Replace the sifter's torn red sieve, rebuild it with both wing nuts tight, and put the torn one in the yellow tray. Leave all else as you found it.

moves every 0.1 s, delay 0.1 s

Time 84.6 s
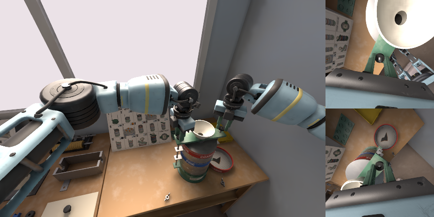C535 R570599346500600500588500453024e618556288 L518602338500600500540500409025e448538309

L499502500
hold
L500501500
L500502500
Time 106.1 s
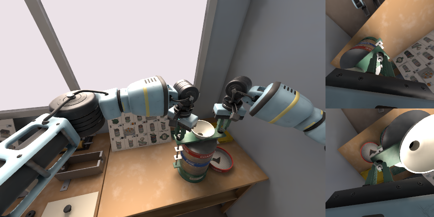C535 R570601347500600500400500509016e618558288 L519600338500600499427500568016e447546310

hold
R500499500 L500499500
R500490499500502500500 L500490500501502500500
R501479498500502500488 L500479501
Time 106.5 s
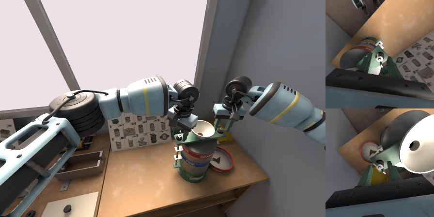C535 R570601347500600500400500509042e618558288 L518600338500600499427500568042e447546310

R505474499501502500500 L495472501500496500500
R510478500502503500500 L487474499500489500500
R522490504504505499500 L479478498500484500500
R535505507505507498500 L472485497500482500500
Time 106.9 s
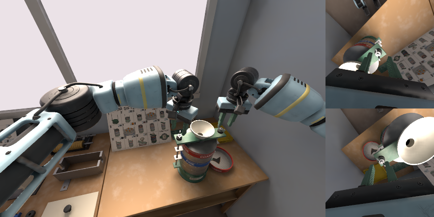C535 R572592347500600502401500513030e619555288 L516590338500600500423500564042e445540310

R541521508506508498500 L468490496500482500500
R541531508507508498500 L467491496500482500500
R536539505507507498500 L467491496499482500500
R530543502507507498500 L467492496499482500500
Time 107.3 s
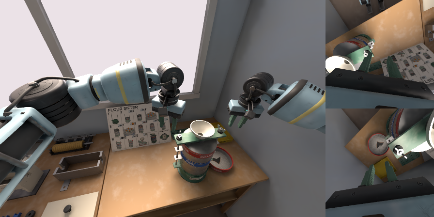C535 R588599350504599510403501524030e626557280 L503585336500600501409500541042e431537309

R524547500506507498500 L467492496500481500500
R519548498506507498500 L467492496500481500500
R516550496506506498500 L467491496500482501500
R514550494506506498500 L467491496499482501500
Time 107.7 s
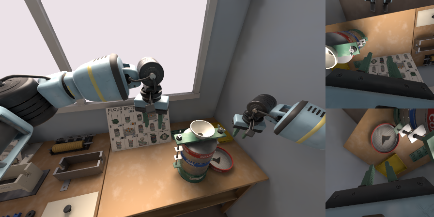C535 R598616350507598517405501532030e631564272 L491582335501600501402500518042e418536307

R511551493506506498500e504513488 L468490496499482500500
R509551492505506498500 L467490496500482500500
R507549491505505499500 L467489496500482500500
R505547491505505499500 L468490496500482500500e474493486
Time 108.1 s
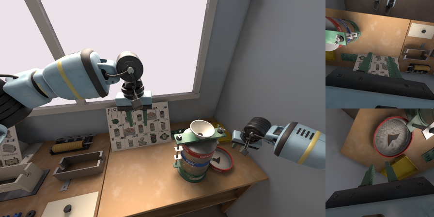C535 R604640347513596525409501542030e633571267 L475577333500600500401500487042e405534303

R504537493504504499500 L473490497500484500500
R502526495502502499500 L479492498500488501500
R501513497501501499500 L487496499499493501500
R500505499
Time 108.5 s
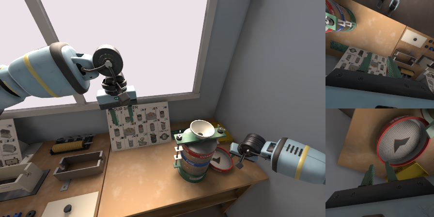C535 R605655344516594529412500547030e632577265 L464573332500600501406501466042e396532297

hold
hold
R500508499
R500518499
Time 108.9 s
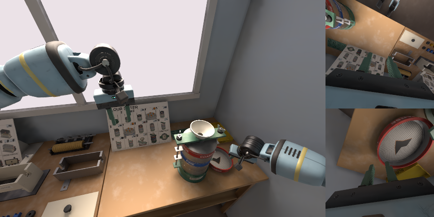C535 R605658343516594530412500547030e632577265 L462573331500600500407500462042e395532297

R500524499 L500500500
R500524501
R500521500
R500516500
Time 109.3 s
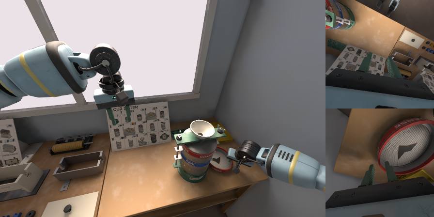C535 R606666343516594530412500547030e630581266 L462573331500600500407500463042e395532297

R500508500
hold
hold
R500500500500500500470
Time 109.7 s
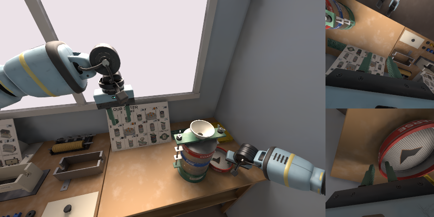C535 R606671343516594530412500547030e628583266 L462573331500600500407500463042e395532297

hold
hold
hold
hold
